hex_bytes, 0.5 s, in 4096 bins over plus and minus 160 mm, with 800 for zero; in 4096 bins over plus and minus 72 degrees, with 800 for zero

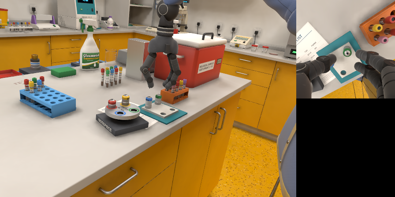R 71 280 903, 1 100 -1, 97 0 26, 40, tips 0 -32 177, 15 31 178, -15 31 178. Base. Camera 380, 4 36 93, 99 -10 0

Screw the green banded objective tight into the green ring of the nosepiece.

81B7F9A0A7FE805800DA98008697E98007B27F28007AD7F1800800800
